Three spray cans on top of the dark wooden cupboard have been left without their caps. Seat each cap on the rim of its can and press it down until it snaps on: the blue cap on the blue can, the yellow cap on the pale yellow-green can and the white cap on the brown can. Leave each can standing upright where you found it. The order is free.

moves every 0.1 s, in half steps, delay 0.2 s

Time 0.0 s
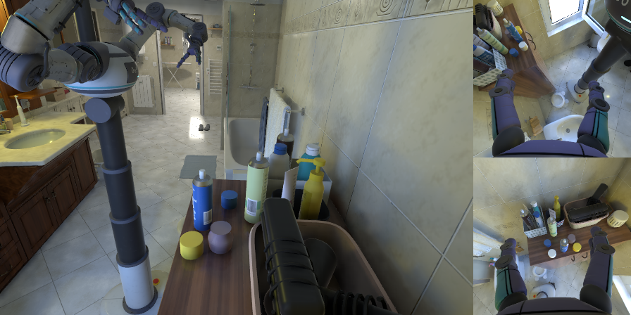C525 R456492395582555486482503402083t500450596i508549597m492549597e392511379 L452518509482565427412523542083t500550596i508451597m492451597e411475562

hold
R500504500 L500504500
R500518500e500518500 L500518500e500518500
R500534500e500534500 L500534500e500536500
R500544500e500544500 L498544501e500544500
R500552500e498550499 L498552501e502544501
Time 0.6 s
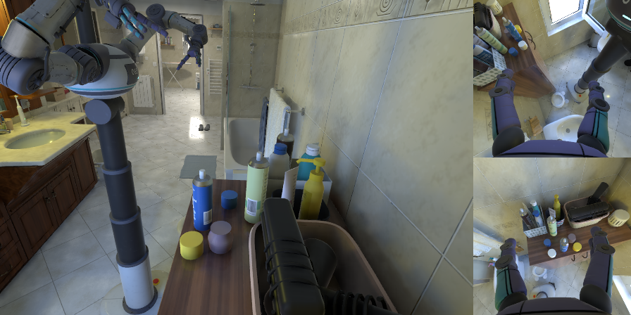C525 R456496395582555486482503402083t500450596i508549597m492549597e392515379 L452522509482565427412523542083t500550596i508451597m492451597e411479562

R498546501e498544499 L500546500e502542501
R498536501e500538500 L500536500e500538500
R500536500e500538500 L500536500e500538500
R500536500e500536500 L500536500e500538500
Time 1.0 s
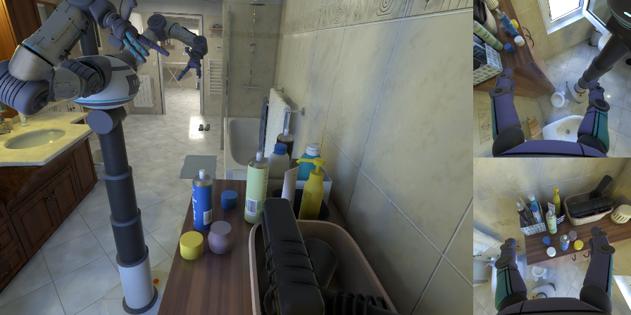C525 R456506395582555486482503402083t500450596i508549597m492549597e391525379 L452532509482565427412523542083t500550596i508451597m492451597e411488563

R500526500e504530501 L500526500e496534499
Le495520497
R498500501
L498500501
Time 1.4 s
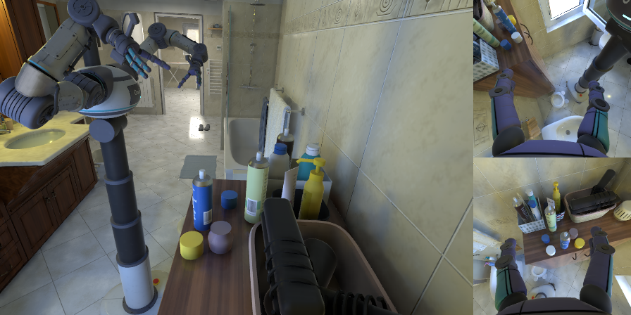C525 R456512395582555486482503402083t500450596i508549597m492549597e392531379 L452538509482565427412523542083t500550596i508451597m492451597e411495562

hold
hold
hold
R505510496501502502500
R515530485503504503500
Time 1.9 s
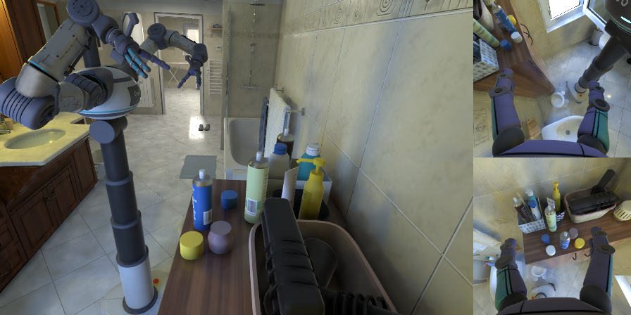C525 R456512395582555486482503402083t500450596i508549597m492549597e392531379 L452538509482565427412523542083t500550596i508451597m492451597e411495562

R523556472508508506500
R526582459509512508500
R521602448505516511500e468538497
R511614443504518513500e458532500
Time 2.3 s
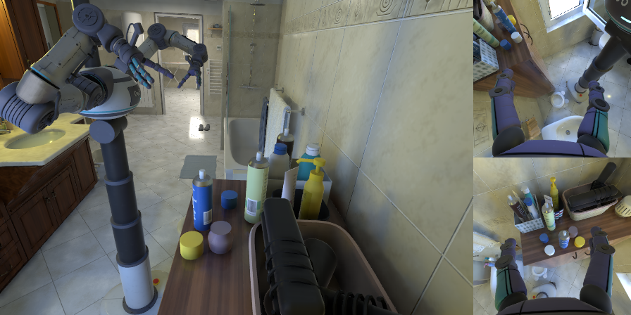C525 R460521390579559485477506403083t500450596i508549597m492549597e390536379 L452538509482565427412523542083t500550596i508451597m492451597e411495562

R496614441502518514500e451526502
R485602446498518513500e453520503
R477584455495514512500e462514505
R478560467496510507500e470506504
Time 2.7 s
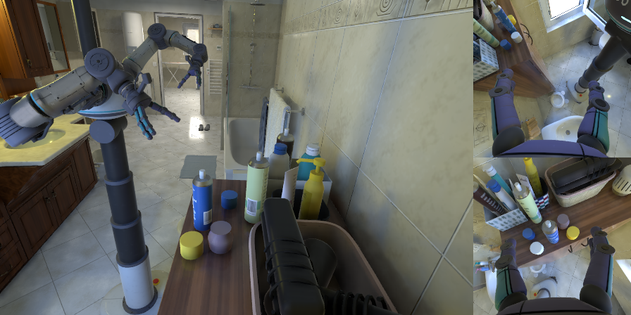C525 R461545377571567476464505407083t500450596i508549597m492549597e380542379 L452538509482565427412523542083t500550596i508451597m492451597e411495562

R487530483497506505500
R494510495
hold
hold
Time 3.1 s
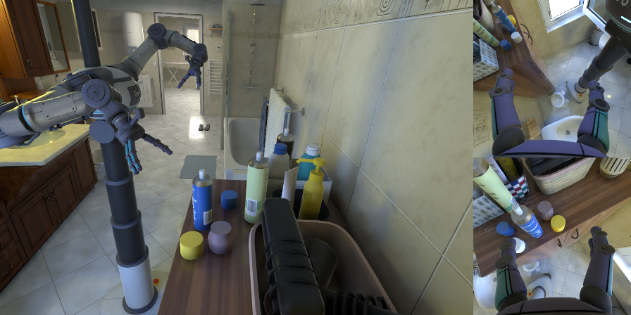C525 R457556371565570470458500409083t500450596i508549597m492549597e376543380 L452538509482565427412523542083t500550596i508451597m492451597e411495562

R500498500
hold
hold
R500498500
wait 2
R508522491t500501500
R517550480t500504500i500496500m500496500
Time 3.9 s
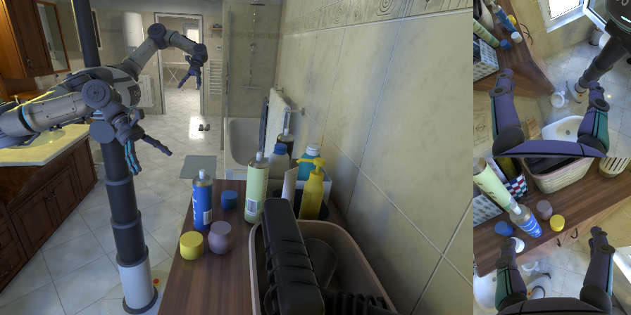C525 R457556371565570470458500409083t500450596i508549597m492549597e376543380 L452538509482565427412523542083t500550596i508451597m492451597e411495562

R525572472t500507500i500493500m500493500
R530584466499498498500t500508500i500490500m500490500
R537590469t500511502i500492502m500492502
R543588477t500499500i500501500m500501500
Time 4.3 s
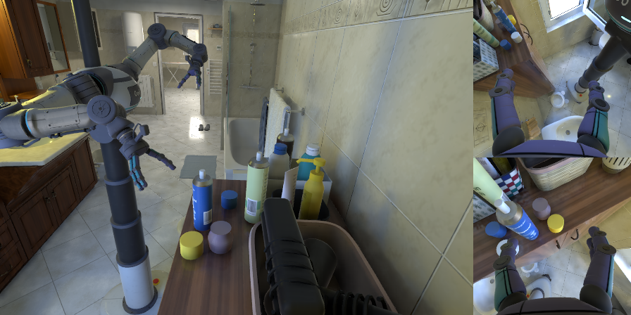C525 R461568367565570470458500409077t500455596i508544597m492544597e379542379 L452538509482565427412523542083t500550596i508451597m492451597e411495562

R541576482t500500499i500500499m500500499
R533560486t500500499i500499499m500499499
R519532493
Rt500516501i500488501m500488501
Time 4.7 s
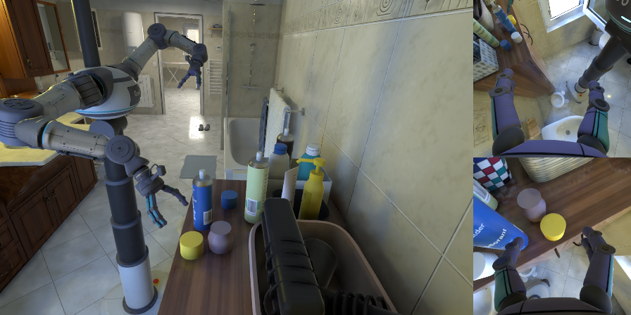C525 R470586361566569470458500409070t500459597i508540597m492540597e391539379 L452538509482565427412523542083t500550596i508451597m492451597e411495562

R498500501t500500499i500499500m500499500
Rt500511500i500492500m500492500
Rt500493499i500505499m500505499
hold
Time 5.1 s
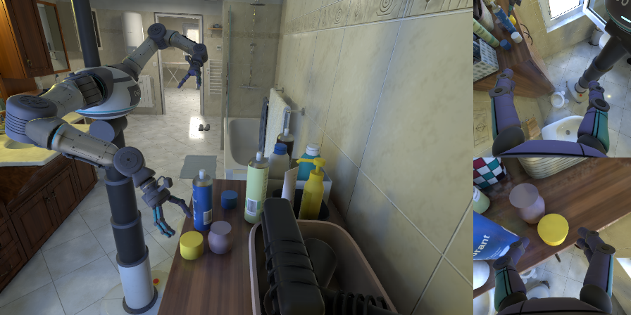C525 R471589361566569470458500409057t500466597i508534598m492534598e392539379 L452538509482565427412523542083t500550596i508451597m492451597e411495562

Rt500493499
hold
hold
R509516495t500507500i500497500m500497500
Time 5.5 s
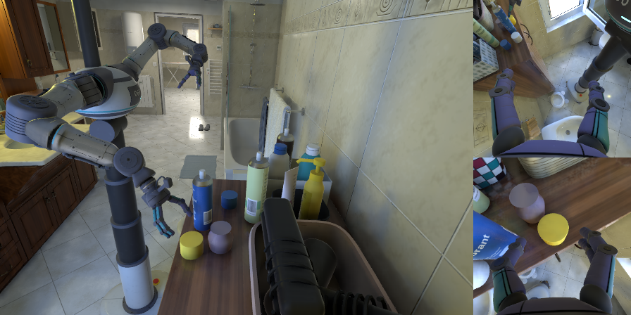C525 R471589361566569470458500409065t500461596i508538597m492538597e392539379 L452538509482565427412523542083t500550596i508451597m492451597e411495562

R518534491i500495500m500495500
R523542487501500502500
R523542487t500502500i500495500m500495500
R518534491i500495500m500495500
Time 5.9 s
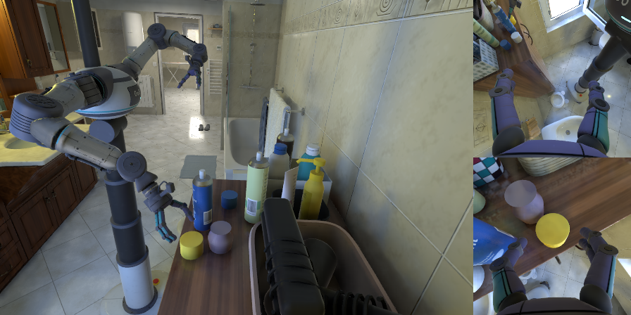C525 R474594359566569470458500409057t500467596i508535597m492535597e399537380 L452538509482565427412523542083t500550596i508451597m492451597e411495562

R513524494i500495500m500495500
R505512496t500501500i500495500m500495500
Rt500503500i500495500m500495500
Rt500499500i500495500m500495500
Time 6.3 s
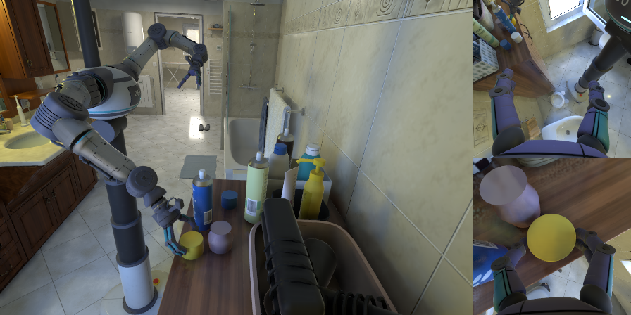C525 R478601357565570470458500409051t500468596i508530597m492530597e407538382 L452538509482565427412523542083t500550596i508451597m492451597e411495562

Rt500501500i500499500m500499500
Rt500507500i500496500m500496500
Rt500515499i500493499m500493499
R500496500t500517498i500490499m500490499
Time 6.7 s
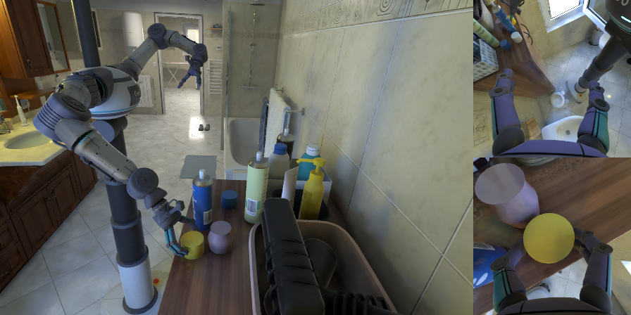C525 R478601357565570470458500409049t500467596i508528597m492528597e406538382 L452538509482565427412523542083t500550596i508451597m492451597e411495562

R501474496500502500500t500515498i500489498m500489498
R502450491t500516498i500487498m500487498
R504428484500500500500t500515498i500486498m500486498
R508414479500498500500i500487498m500487498
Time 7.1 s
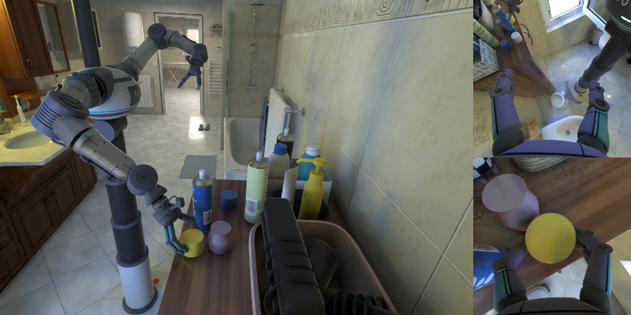C525 R478595356565570469457500409046t500470596i508527597m492527597e404536382 L452538509482565427412523542083t500550596i508451597m492451597e411495562

R519410488501496502500
R532412503501496502500
R545418525501496502500
R550426544501496502500
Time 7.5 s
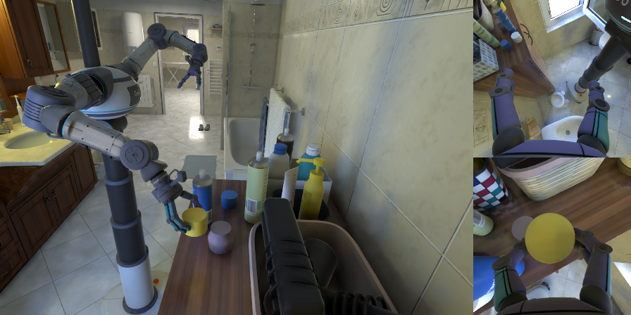C525 R482576354565570471459500409045t500470596i508527597m492527597e403532381 L452538509482565427412523542083t500550596i508451597m492451597e411495562

R551434556500496500500e534476517
R551440560500496500500e540474522
R547442563501496502500
R545440562
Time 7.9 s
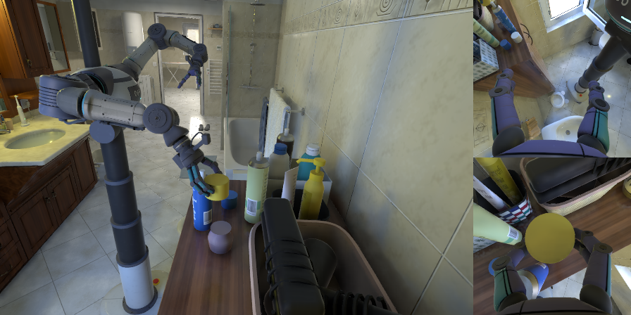C525 R494562366565571474462500407045t500470596i508527597m492527597e411526385 L452538509482565427412523542083t500550596i508451597m492451597e411495562

R536450554500498500500
R527460542
R512476521500498500500
hold
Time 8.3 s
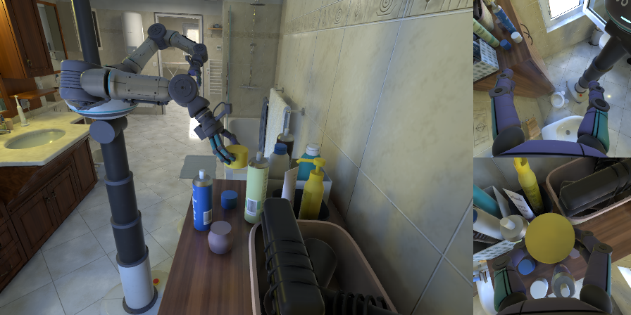C525 R502550377565571475464500407045t500470596i508527597m492527597e418519391 L452538509482565427412523542083t500550596i508451597m492451597e411495562

R500498500
R500500500
hold
hold
hold
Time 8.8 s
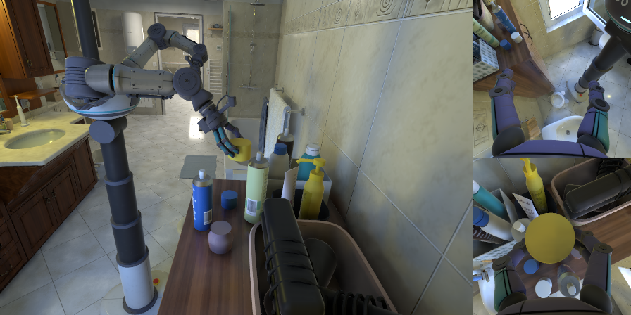C525 R502550378565572475464500407045t500470596i508527597m492527597e419519392 L452538509482565427412523542083t500550596i508451597m492451597e411495562

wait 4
R508496506t500523494i500482496m500482496
R517492514t500529491i500477494m500478494
R520494519t500529491m500477494
R522496519t500529491i500476494m500476494
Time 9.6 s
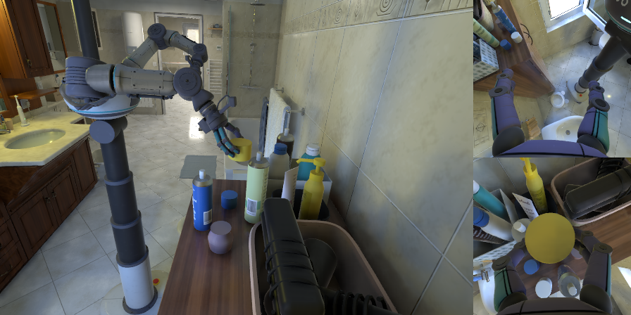C525 R504549379565571475464500407045t500470596i508526597m492526597e421518393 L452538509482565427412523542083t500550596i508451597m492451597e411495562

R522496519
R522498519
R519500515
R519502515
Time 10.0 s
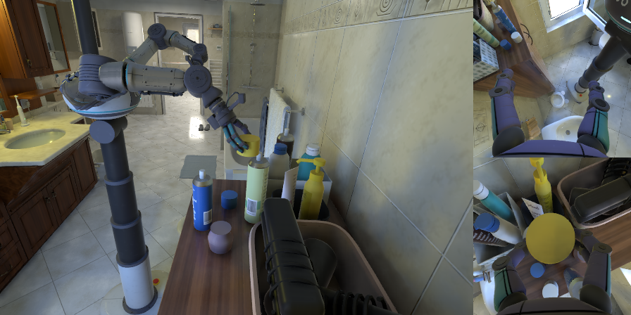C525 R508548383565572475464500407043t500471596i508526597m492526596e426518398 L452538509482565427412523542083t500550596i508451597m492451597e411495562

R519504515
R517506514
R512512511
R509518508
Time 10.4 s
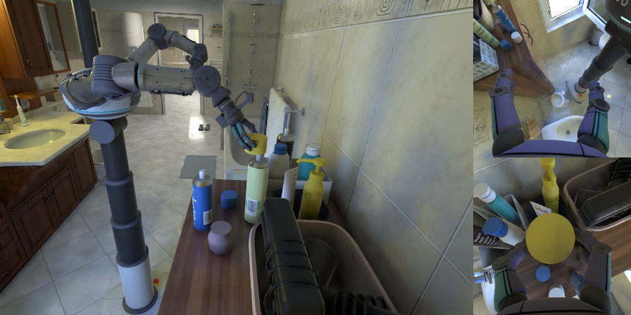C525 R513549386565572475464500407043t500471596i508526597m492526597e430519402 L452538509482565427412523542083t500550596i508451597m492451597e411495562

R506522505
R503520503
R501518502
R498516501
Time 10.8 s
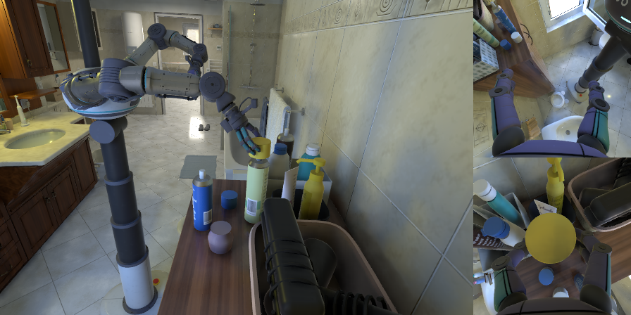C525 R515553388565572475464500407045t500471596i508527597m492527597e431521403 L452538509482565427412523542083t500550596i508451597m492451597e411495562

R498516499
R500518500
R500522500
R499526498
